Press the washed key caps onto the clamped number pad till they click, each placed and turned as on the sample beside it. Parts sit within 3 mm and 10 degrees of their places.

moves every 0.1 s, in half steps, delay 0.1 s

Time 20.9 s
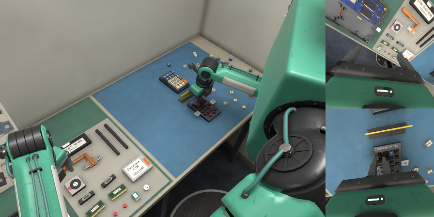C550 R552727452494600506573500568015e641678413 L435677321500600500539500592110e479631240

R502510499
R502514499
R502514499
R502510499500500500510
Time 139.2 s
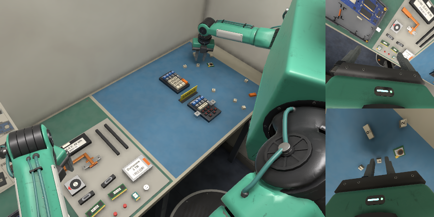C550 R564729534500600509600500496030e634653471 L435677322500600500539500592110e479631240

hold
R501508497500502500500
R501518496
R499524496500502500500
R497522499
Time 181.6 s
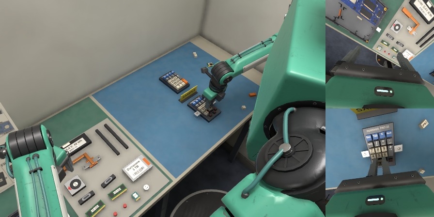C550 R565726445494600507573499568014e649640473 L435677321500600500539500592110e479631240

hold
hold
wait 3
R503498501
hold
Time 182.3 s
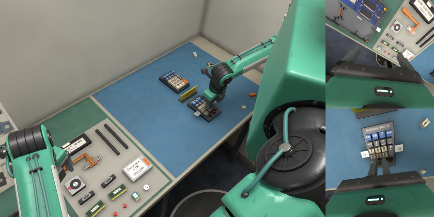C550 R565727445494600507573500568014e649641473 L435677321500600500539500592110e479631240

hold
hold
R499502498
R499506498
R499508498
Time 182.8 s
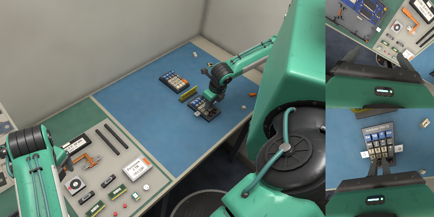C550 R565727445494600507573500568014e649641473 L435677321500600500539500592110e479631240

R499510498
R502508499
R502506499501500502510
R502504499500500500508
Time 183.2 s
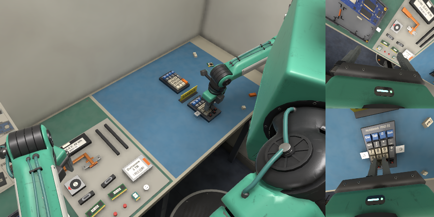C550 R565729445494600507573500568015e649642472 L435677321500600500539500592110e479631240

R502502499500500500500
R502500499
hold
hold
R502494499
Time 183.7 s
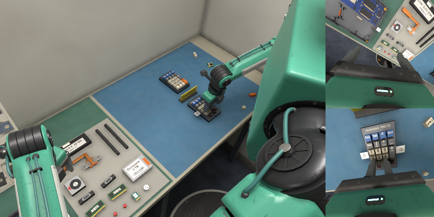C550 R564730445494600506573500568023e649642472 L435677321500600500539500592110e479631240

R502488499500500500478
hold
R502494499
R502498499
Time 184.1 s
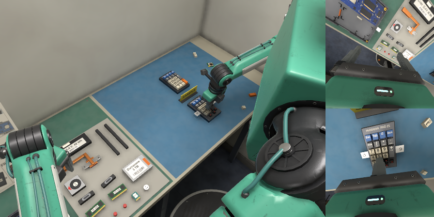C550 R565728445494600506573500568000e649642473 L435677321500600500539500592110e479631240

hold
R502504499
R502510499
R502516499
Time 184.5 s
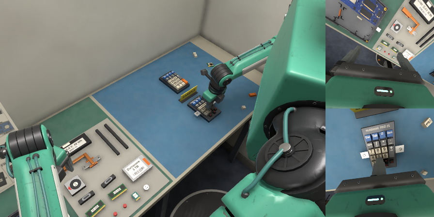C550 R565729445494600506573500568000e649642473 L435677321500600500539500592110e479631240

R502518499
R502524499
R502530499
R502532499
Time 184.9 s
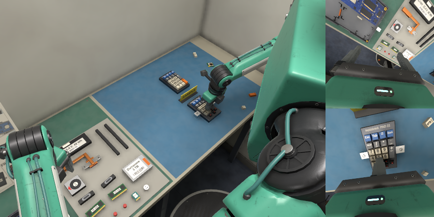C550 R565730445494600507573500568000e649642472 L436677321500600500539500592110e479631240

hold
hold
hold
R502512499
R502494499
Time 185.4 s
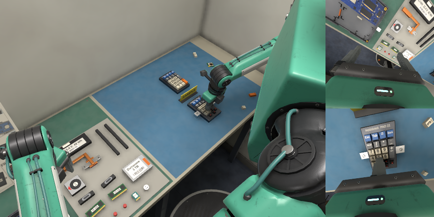C550 R565730445495600507573499568000e649643472 L435677321500600500539500592110e479631241

R503486501501496502500
R503480503501488502500
R508474512501464502500
R513472525501438502530
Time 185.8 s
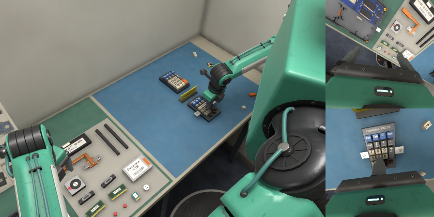C550 R565728446494600506570500571000e649641474 L435677322500600500539500592110e479631240

R516476543500412500500
R521482556500396500500
R523490564500390500500
R526496565500388500500
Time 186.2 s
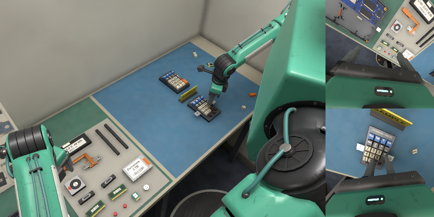C550 R568723454491600502518500598030e646622486 L435677321500600500539500592110e479631240

R528498565500390500500
R525498563500392500500
R524502560500392500500
R523506556501392502500
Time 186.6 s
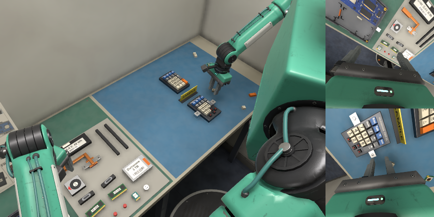C550 R573723468493600495441500581030e642606493 L435677322500600500539500592110e479631240

R519518546501404502500
R514528535502416499500
R508528518502444499500
R504522507500472500500
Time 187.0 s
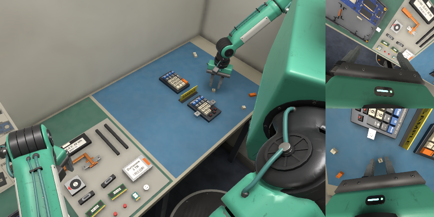C550 R576726478498600491403500523030e641605494 L435677322500600500539500592110e479631240

R502512499500490500500
hold
R502498499
hold
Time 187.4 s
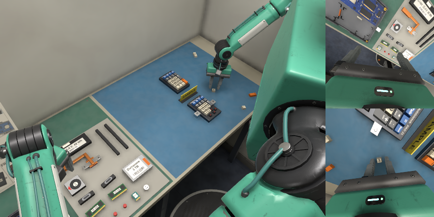C550 R577730479499600491401500510030e640608493 L435677322500600500539500592110e479631240

hold
R501506497
R503516497
R503524497500498500500
R504524499
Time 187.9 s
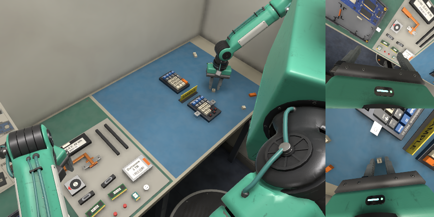C550 R577731479499600491401500510030e640609493 L435677322500600500539500592110e479631240

R502518499
R502512499
hold
hold
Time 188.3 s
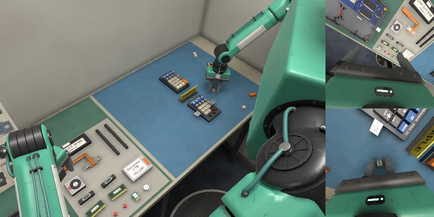C550 R577736479499600491400500509030e640613492 L435677322500600500539500592110e479631240

R501498497500500500470
hold
hold
hold
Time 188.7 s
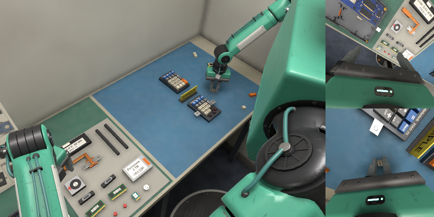C550 R577736479499600491400500509015e640613492 L435677322500600500539500592110e479631240

hold
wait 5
R501486497
R501472496501502502500
R500454494501514502500
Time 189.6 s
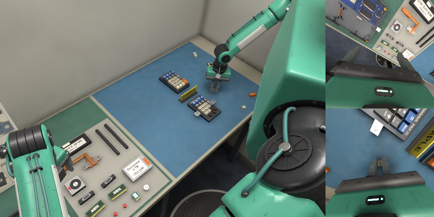C550 R577734479499600491400500510015e640612492 L435677322500600500539500592110e479631240

R498444486500532500500
R494448477499558498500
R492464465500582500500
R487480454500596500500
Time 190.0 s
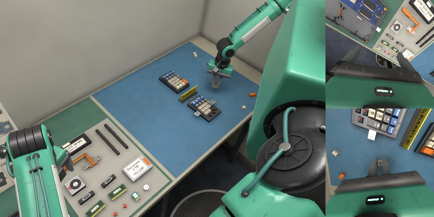C550 R576724476497600492408500540015e641603494 L435677322500600500539500592110e479631240

R486492446498602501500
R486498444498604501500
R486500444500604500500
R485500442500604500500
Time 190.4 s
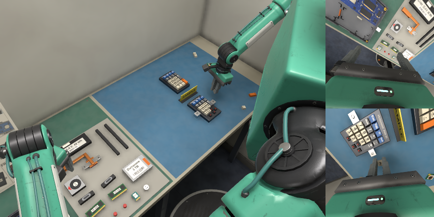C550 R573723465492600496460500592015e642606493 L435677322500600500539500592110e479631240

R483500442500604500500
R484500444500604500500
R487504449500602500500
R491512459500590500500e524582450
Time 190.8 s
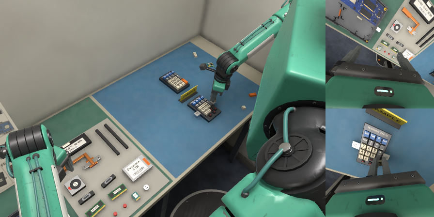C550 R570723453492600503534500594015e645619488 L435677322500600500539500592110e479631240

R494518470500572500500
R496516482500544500500
R497512492500520500500
R501506497500508500500
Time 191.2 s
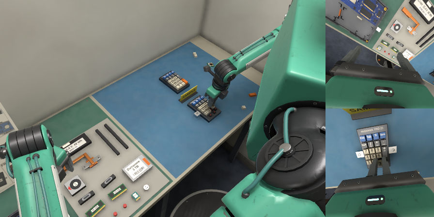C550 R568726448494600507572500570015e649633478 L435677321500600500539500592110e479631240

hold
hold
hold
R501502497
R501504497
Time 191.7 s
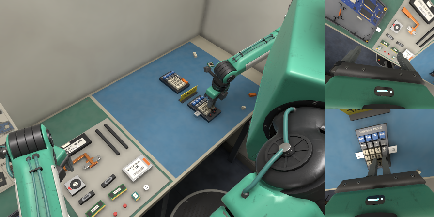C550 R568727448494600507573500568015e649635477 L435677322500600500539500592110e479631240

R499508498
R499510498
R501510497
R502506499500500500510
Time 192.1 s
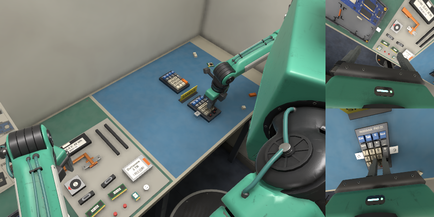C550 R568729448494600507573500568015e649636476 L435677322500600500539500592110e479631240

R502504499500500500507
R502500499
hold
hold
hold
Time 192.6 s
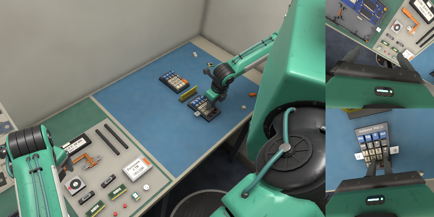C550 R568730448494600506573500568022e649637476 L435677321500600500539500592110e479631240

R502494499
R502488499500500500478
R502490499
hold
hold
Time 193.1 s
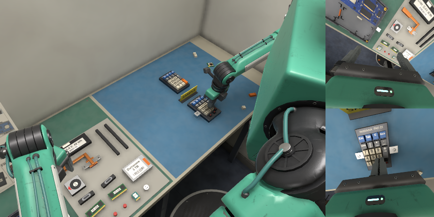C550 R568728448494600506573500568000e649636477 L435677321500600500539500592110e479631240

hold
R502504499
R502510499
R502516499
R502520499
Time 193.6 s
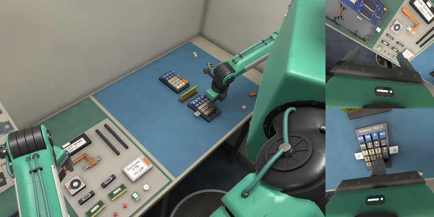C550 R568729448494600506573500568000e649636476 L435677321500600500539500592110e479631240

R501526497
R501530497
R501532497
hold
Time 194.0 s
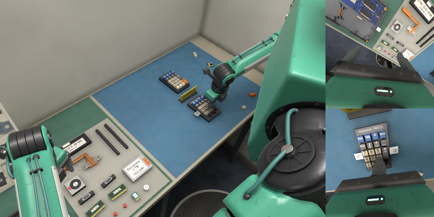C550 R568730448494600507573499568000e649637476 L436677321500600500539500592110e479631240

hold
hold
R501512497
R502494499
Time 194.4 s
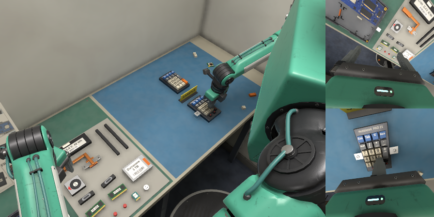C550 R568730448495600507573499568000e649637476 L435677321500600500539500592110e479631241

R504486499
R509478503501504504500
R529472511501508504500
R550466524503514503540
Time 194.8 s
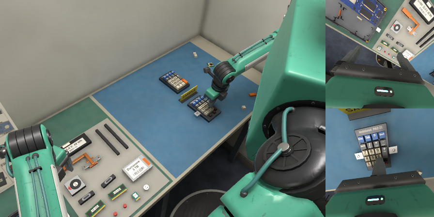C550 R569728448494600507574500568000e650635477 L435677322500600500539500592110e479631240

R576472540505520503540
R597480552506524504540
R612488558506524504528e468350563
R617494560505522503500e425350571
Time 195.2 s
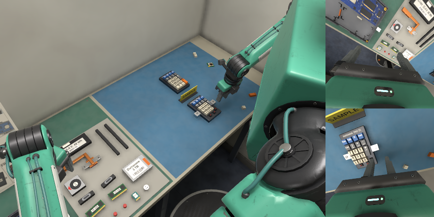C550 R583722456493599511582500557040e654613485 L435677321500600500539500592110e479631240

R619498562505524503500e406376560
R621498561507524502500e418410540
R618502556507524502500e455446517 Le499500503
R607508551507524502500e488474502
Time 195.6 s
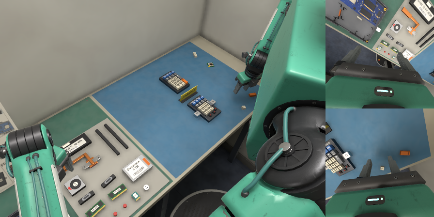C550 R608722469492598516590500543049e637586497 L435677322500600500539500592110e479631240

R585520541505522503500
R563532530504518501500
R535532518504512501500
R516522505502506499500
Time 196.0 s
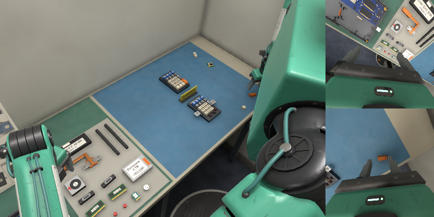C550 R626726479493598520596501528049e638585497 L436677321500600500539500592110e479631240

hold
R501500497
hold
hold
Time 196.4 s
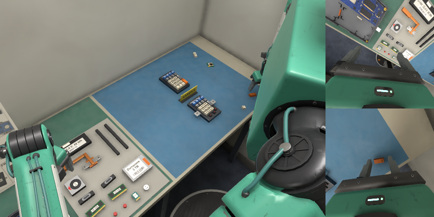C550 R628729480494598521597500526049e640588496 L435677322500600500539500592110e479631240

R499510498
R497520497500498500500
R496524495
R498524494
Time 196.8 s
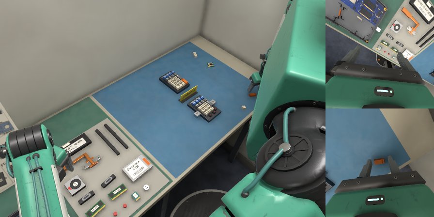C550 R627732480494598521596500526049e642590495 L435677322500600500539500592110e479631240

R501518496
R501510497
hold
hold
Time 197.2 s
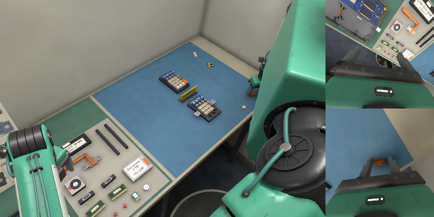C550 R627736479494598521596500526049e645594493 L435677322500600500539500592110e479631240

R500498500501498502460
R502498499501498502460
R502498499502500499460
R501498497502500499490
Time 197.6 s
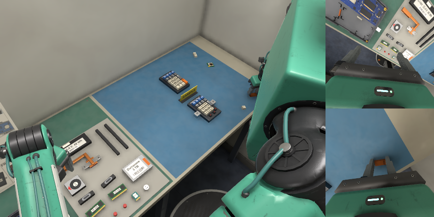C550 R627736479493597521596500527033e645594493 L435677322500600500539500592110e479631240

R501498497500500500490
R501498497500500500490
hold
hold
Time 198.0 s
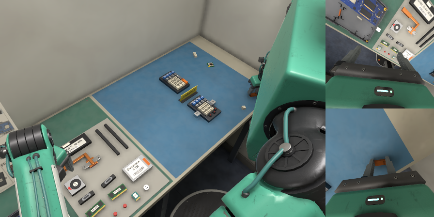C550 R627736479494597522596500527033e645595493 L435677322500600500539500592110e479631240

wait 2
R501486497
R501470497500498500500
R491452492500486500500
R478442484500466500500
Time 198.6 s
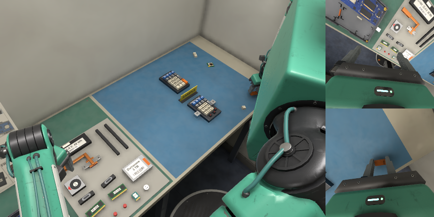C550 R627732479493597522596500529033e643592495 L435677322500600500539500592110e479631240

R455448471500438500500
R431462457500414500500
R417480447500408500500
R410492443498410501500
